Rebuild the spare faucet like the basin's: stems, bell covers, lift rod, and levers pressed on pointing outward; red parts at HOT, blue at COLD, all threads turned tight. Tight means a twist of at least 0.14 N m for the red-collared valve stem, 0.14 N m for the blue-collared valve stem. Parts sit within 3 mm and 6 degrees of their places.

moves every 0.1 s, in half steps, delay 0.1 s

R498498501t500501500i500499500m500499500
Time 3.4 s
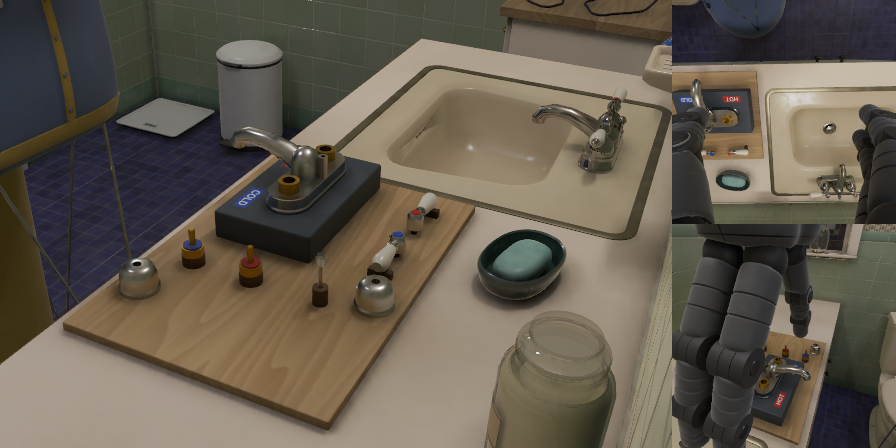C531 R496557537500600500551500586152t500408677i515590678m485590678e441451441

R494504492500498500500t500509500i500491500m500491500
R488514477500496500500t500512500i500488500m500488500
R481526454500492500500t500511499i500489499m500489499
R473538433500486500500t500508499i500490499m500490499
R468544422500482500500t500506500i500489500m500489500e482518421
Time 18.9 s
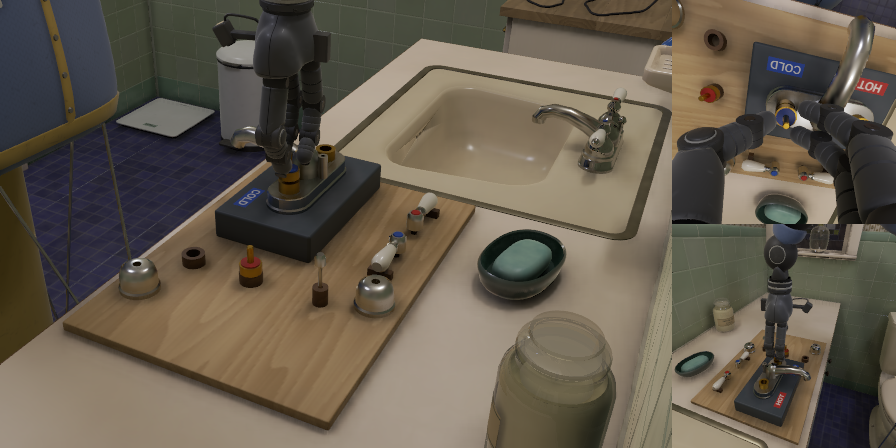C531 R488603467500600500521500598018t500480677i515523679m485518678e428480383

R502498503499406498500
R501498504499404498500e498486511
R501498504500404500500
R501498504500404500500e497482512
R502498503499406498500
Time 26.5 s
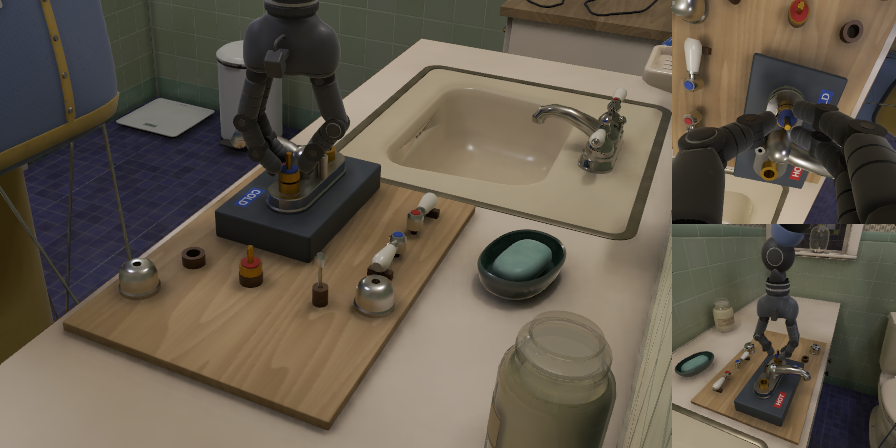C531 R489604467500600500401500516015t500481677i515518679m485518678e427471390

R499498506502404499500
R499498506499404498500e495482514
R498498504499406498500
R496498505500406500500e495480514
R496498505500404500500
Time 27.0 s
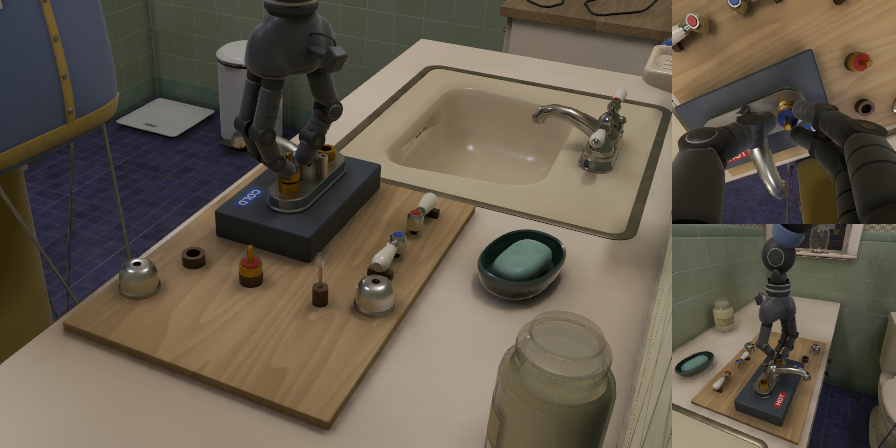C531 R489604468500600500427500431015t500481677i515518679m485518678e426465394

R496498505500404500500e496482515
R497500502500404500500
R498498501500406500500e494482512
R497496502500404500500
R497498502500410500500
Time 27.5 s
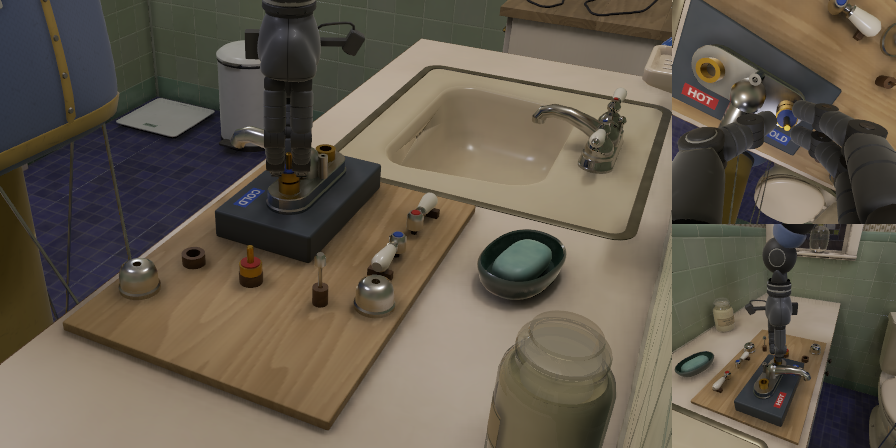C531 R488604468500600500511500401015t500481677i515518679m485518678e424459399

R500498503500446500500e498492507
hold
R498498501500498500500
hold
hold
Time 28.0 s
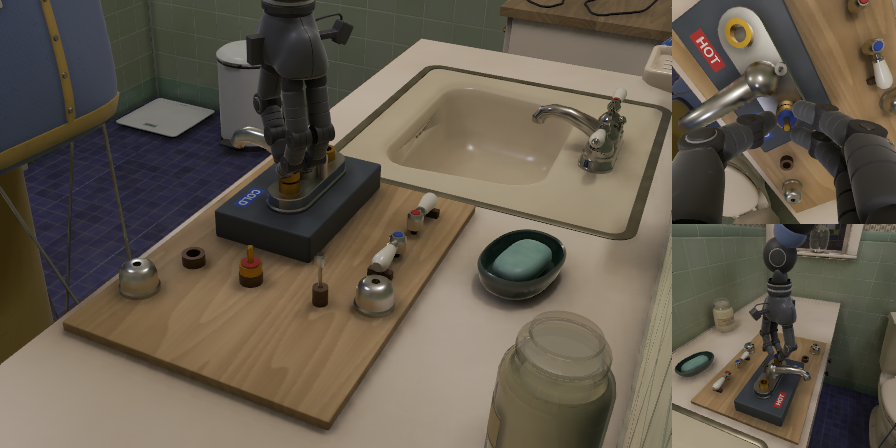C531 R488604468499600500552500414015t500481677i515518679m485518678e424457402

R500508503t500501500i500498500m500499500
R501516504500508500500m500498500
R501512504500542500500
R501504504500576500500e508520484
R501506502500594500500
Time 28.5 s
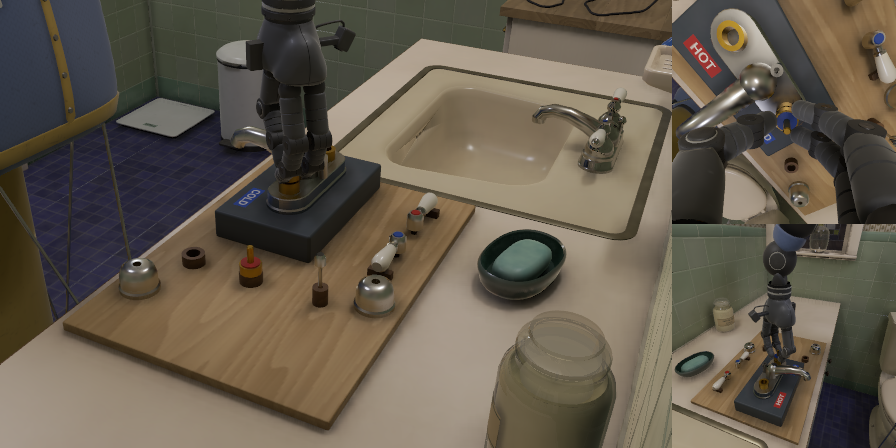C531 R488606468500600500540500408015t500481677i515517679m485518678e425459400

R502506503500598500500t500502499i500499499
R501504502500596500500m500497499e507526480
R501504502500598500500
R501504502500598500500m500497500e507528480
R501504502500596500500t500504499i500498500
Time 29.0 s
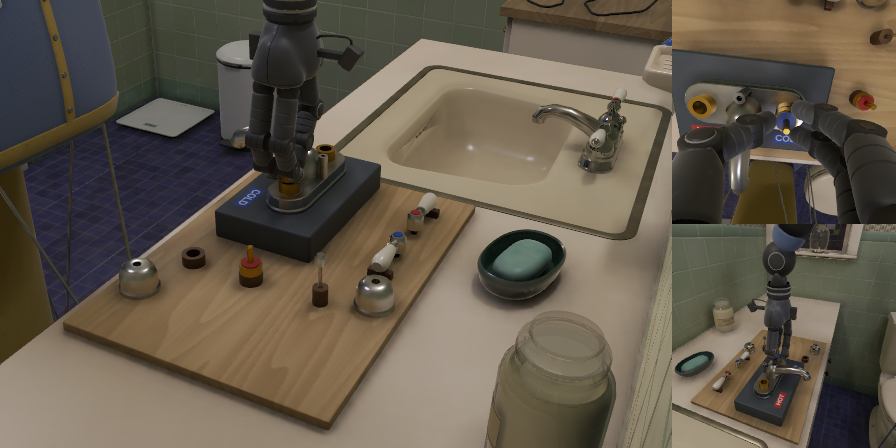C531 R489606468500600500452500412015t500481677i515517678m485518678e426464396

R501504502500596500500t500507497i500495498m500494498e506528478
R501504502500598500500t500511496i500492497m500491497
R500504500500598500500i500491497e507526482
R500504500500598500500t500508497i500494498m500493497
R498504501500598500500t500503499i500496499m500495499e504526482
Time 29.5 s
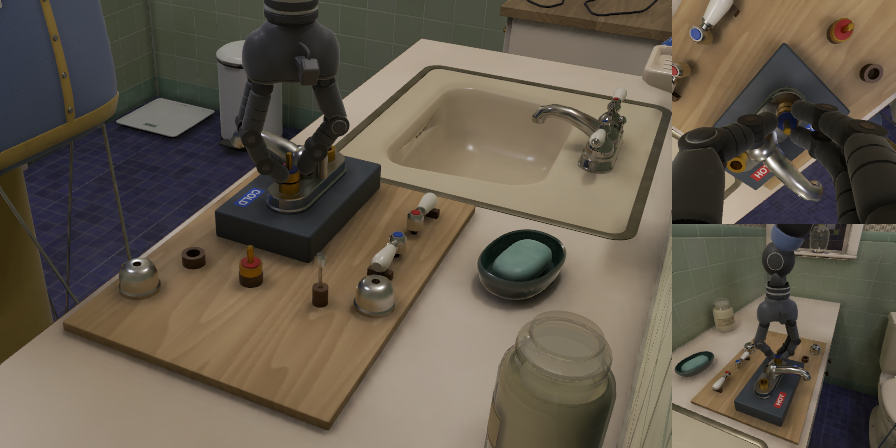C531 R489606468500600500401500485013t500482676i515517677m485518678e427470391

R498504501500596500500
R498504501500596500500t500504499e505526484
R498504501500598500500
R498504501498598501500e507524485
R498504501498598501500
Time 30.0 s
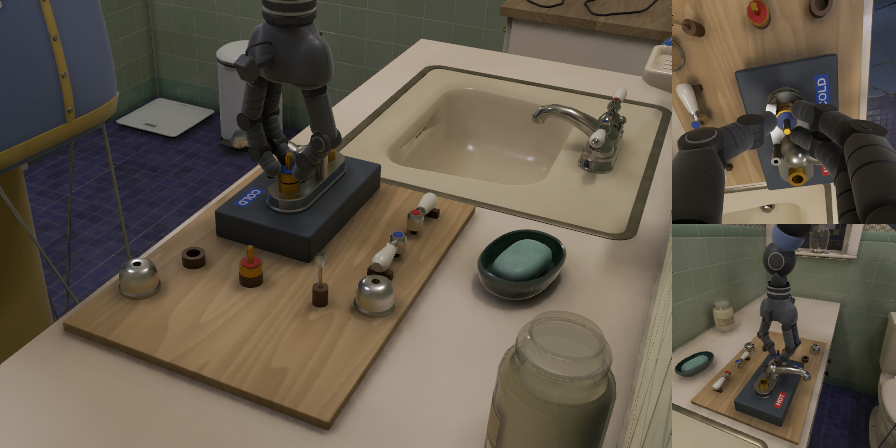C531 R489606467500600501429500570014t500481676i515517678m485518678e428476386

R498504501500596500500e504524485
R498504501500594500500
R498504501500594500500e504524485
R498504501500592500500
R497504502498592501500i500496499e506520491
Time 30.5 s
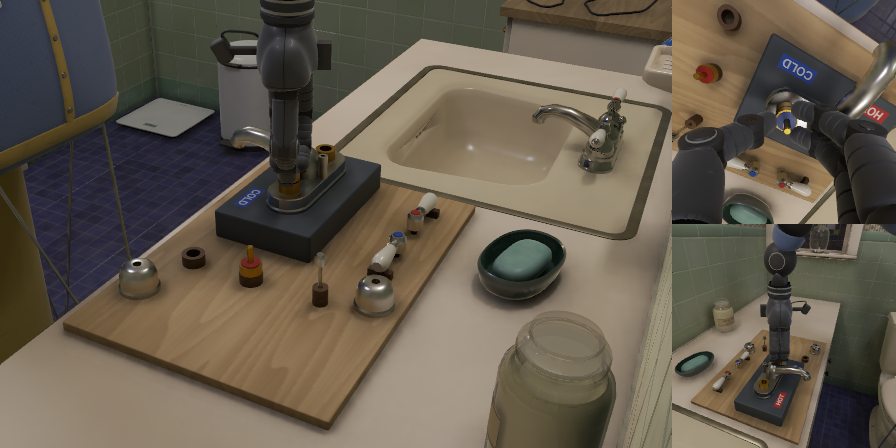C531 R488606467500600500512500599014t500481676i515517678m485518678e429481383

R497504502498592501500
R498504504500592500500e506522491
R498504504500592500500
R498504501500570500500i500497499
R498504501500532500500
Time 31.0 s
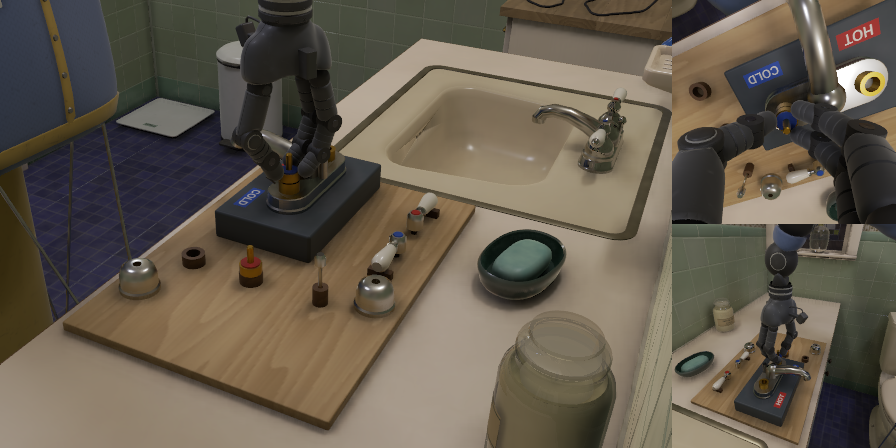C531 R488606467500600500583500555014t500481677i515516678m485518678e430486381

hold
hold
R500492500t500503499i500498499m500497499
R500482500498494501500t500501500i500499500m500499500e492486503
R500484500500460500500t500499500i500501500m500501500e490480507
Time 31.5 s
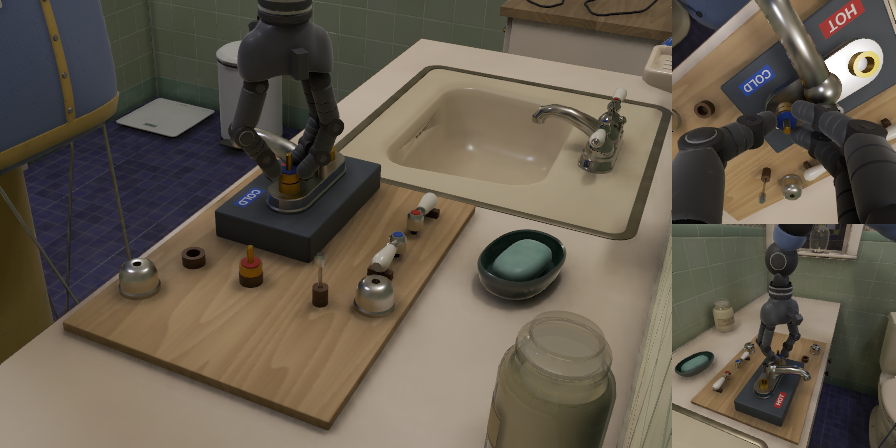C531 R488605467500600500590500543013t500481676i515517678m485517678e430486381

R500490503500426500500e492484503
R498496501500412500500e495488504
R501498502500410500500
R501498502500408500500e496488505
R501498502499408498500
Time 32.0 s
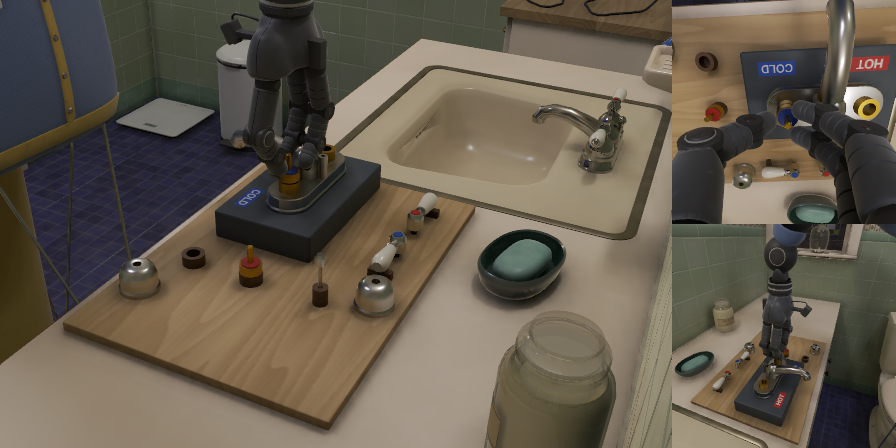C531 R488604467500600500546500589015t500481677i515517678m485518678e428481383

R501498502499408498500e496486508
R502498503500410500500
R504498505500408500500e497484510
R502500503500406500500
R501498504500406500500
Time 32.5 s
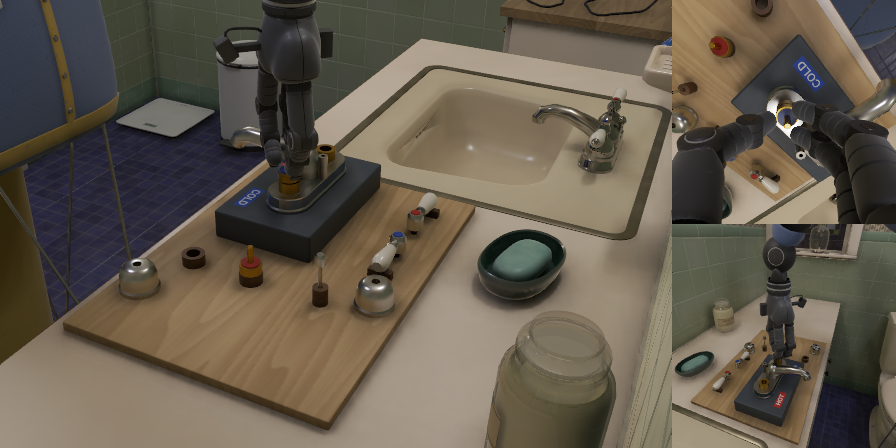C531 R489604467500600500460500592015t500481677i515517678m485518678e427476386

R501498504499404498500e496484508
R501498504499404498500
R499498506500404500500e497482512
R499498506500404500500
R501498504500404500500e497482512
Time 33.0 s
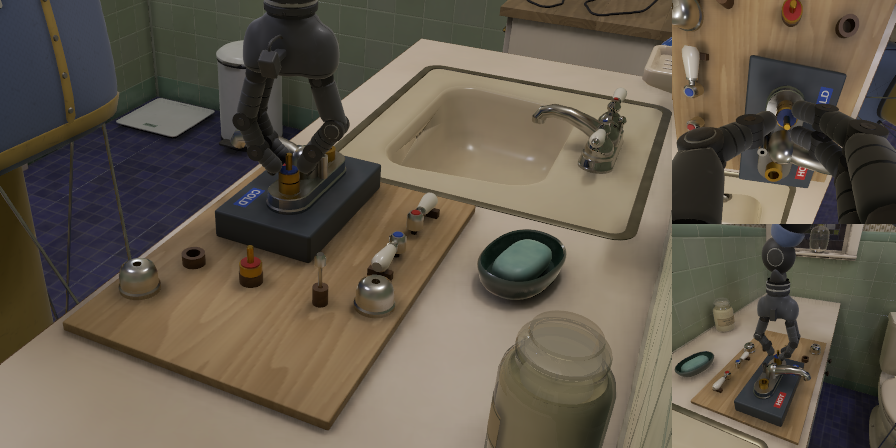C531 R489604467500600500403500524015t500481677i515517678m485518678e427471389

R499498506500404500500
R499498506502406499500e495486511
R498498504502406499500
R496498505499404498500e496482515
R496498505499404498500
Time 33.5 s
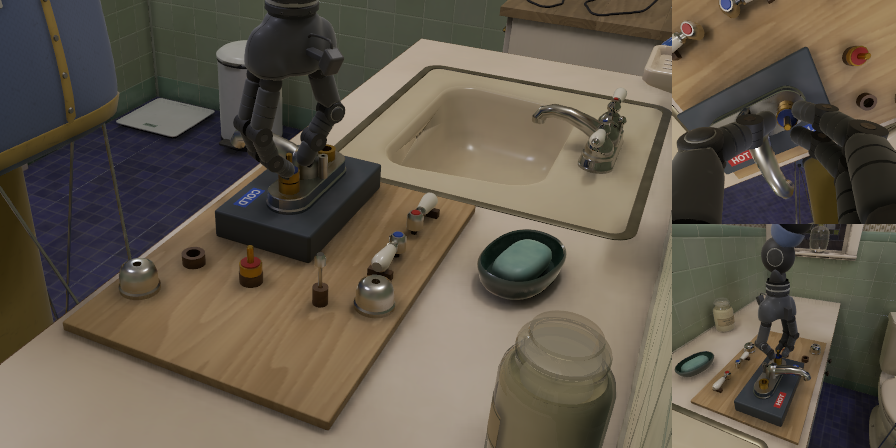C531 R489604468500600501423500437015t500481677i515517678m485518678e426466393

R498498507500406500500e496482515
R497498502500406500500
R497498502500404500500e495482514
R497498502500404500500
R497498502500406500500e495482516
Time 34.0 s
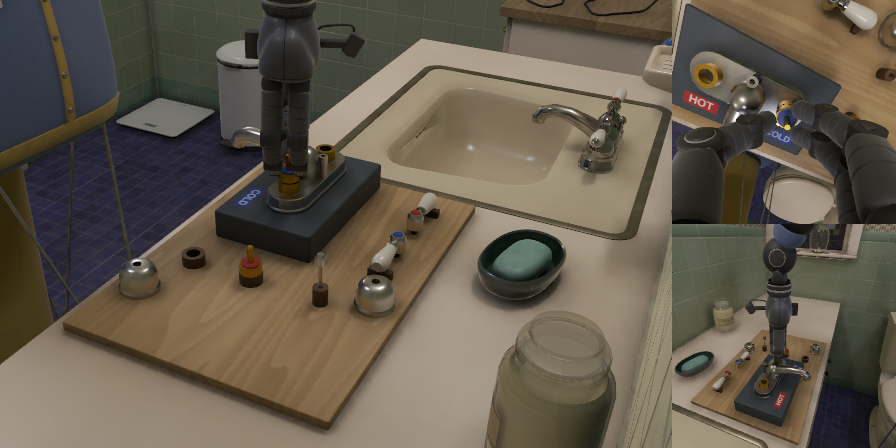C531 R488604468500600500504500400015t500481677i515517678m485518678e425460399

R498498501500430500500
R500498503500470500500
hold
hold
Rt500501500m500499500
